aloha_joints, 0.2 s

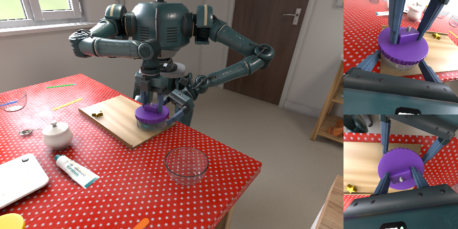R joints 83 10 -85 81 -98 92 -85, 478 13 831, 1 0 -100, 42 91 0, 57. L joints 61 52 -94 116 12 -16 -126, 457 47 784, 52 -74 -43, -82 -57 0, 104. Torso joints 289. Base. Camera 1167 128 1196, -87 -5 -50, -6 100 0
[1.057, 0.912, -1.634, 2.032, 0.205, -0.287, -2.195, 0.95, 1.447, 0.173, -1.482, 1.410, -1.711, 1.613, -1.476, 0.52, 0.289, 0.000, 0.000, 0.000]

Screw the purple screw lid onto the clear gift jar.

[1.054, 0.911, -1.630, 2.031, 0.203, -0.291, -2.192, 0.90, 1.429, 0.175, -1.466, 1.408, -1.721, 1.620, -1.022, 0.43, 0.289, 0.000, 0.000, 0.000]
